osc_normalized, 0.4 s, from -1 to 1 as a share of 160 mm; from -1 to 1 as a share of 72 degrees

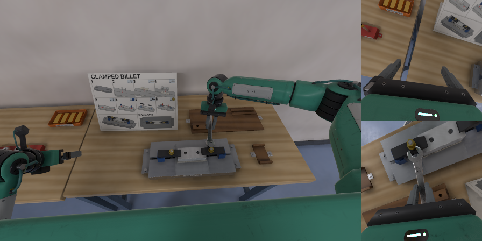R 543 -175 952, -33 6 -94, 21 98 -1, 17. L 410 430 1003, 51 3 -86, 6 -100 0, 110. Base. Head -4 52. Camera 129 -5 1543, 61 -4 -79, -7 -100 0

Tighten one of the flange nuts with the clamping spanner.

[-0.039, 0.004, -0.002, 0.000, 0.000, 0.000, 0.99, 0.000, 0.000, 0.000, 0.000, 0.000, 0.000, -1.00, 0.000, 0.000, 0.000, 0.000, 0.000]
